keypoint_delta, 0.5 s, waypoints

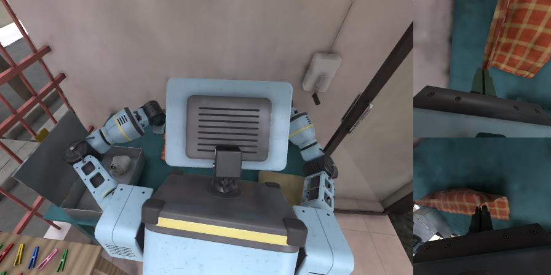R 242 732 692, -48 88 -7, 88 47 -11, 2. L -200 732 723, 3 91 42, -7 42 -90, 2. Base. Camera 1569, 1 74 68, 100 -2 0

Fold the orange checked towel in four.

R500530465504502499496498501 L495530465500498504500502496 B500500500
